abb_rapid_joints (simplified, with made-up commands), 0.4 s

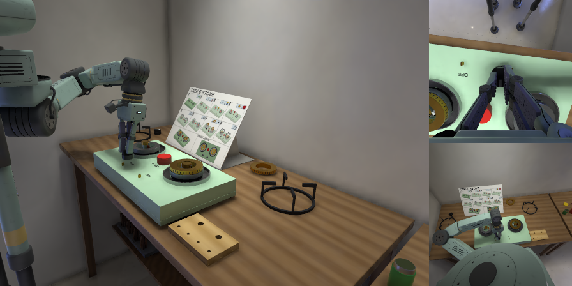R joints -47 97 69 139 59 98 89, 454 -114 136, -17 1 -99, 9 100 0, 11. Torso joints 618. Base. Camera -70 -867 445, 76 58 -31, 61 -79 3
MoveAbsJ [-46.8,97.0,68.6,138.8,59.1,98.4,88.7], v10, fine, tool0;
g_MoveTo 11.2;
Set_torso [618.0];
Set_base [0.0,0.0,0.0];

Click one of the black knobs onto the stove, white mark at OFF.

MoveAbsJ [-46.7,97.1,68.7,138.8,59.1,98.4,88.6], v30, fine, tool0;
g_MoveTo 0.5;
Set_base [0.4,12.1,0.0];
